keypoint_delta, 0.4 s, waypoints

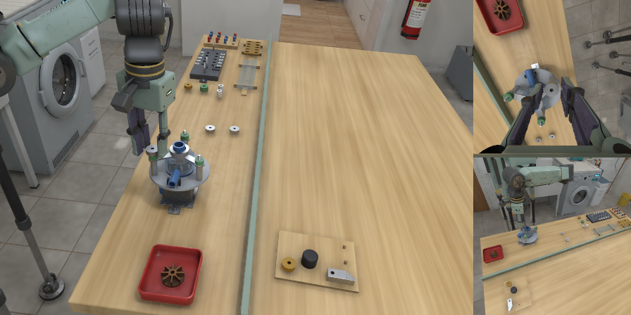R -134 425 586, 0 100 0, -93 0 36, 32. Camera 1413, 4 60 80, 100 -6 0

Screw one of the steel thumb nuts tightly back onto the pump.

R500500501497500543504500454
